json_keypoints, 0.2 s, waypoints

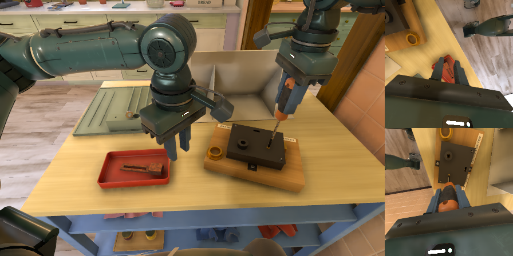R 501 -53 226, 0 0 -100, 91 42 0, 33. L 337 140 172, 1 0 -100, -91 41 -1, 25. Base. Head 19 42. Camera 107 28 460, 70 25 -67, 33 -94 0
{"right": {"points": [500.8, -52.9, 345.7, 476.8, -64.1, 225.7, 524.8, -41.8, 225.6]}, "left": {"points": [336.3, 140.0, 291.9, 316.9, 149.1, 171.7, 357.7, 130.9, 172.0]}, "base": [0.0, 0.0, 0.000], "head": [0.340, 0.733]}

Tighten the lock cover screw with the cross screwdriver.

{"right": {"points": [502.2, -53.5, 347.6, 492.3, -58.3, 227.7, 510.2, -49.4, 227.6]}, "left": {"points": [337.1, 139.9, 291.6, 317.6, 149.0, 171.5, 358.4, 130.8, 171.8]}, "base": [0.0, 0.1, 0.000], "head": [0.338, 0.732]}
